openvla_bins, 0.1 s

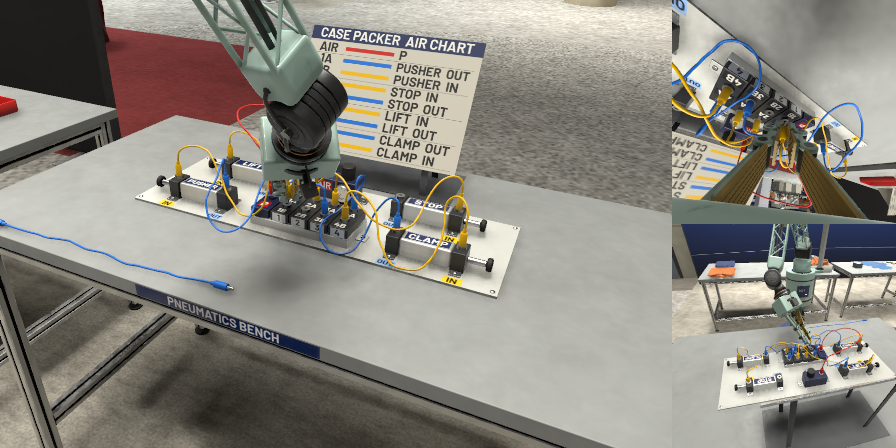R -91 -66 1060, -15 27 95, -98 6 -18, 12. Camera 567, 3 -87 -49

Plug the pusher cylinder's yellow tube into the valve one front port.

128 127 131 128 128 128 0
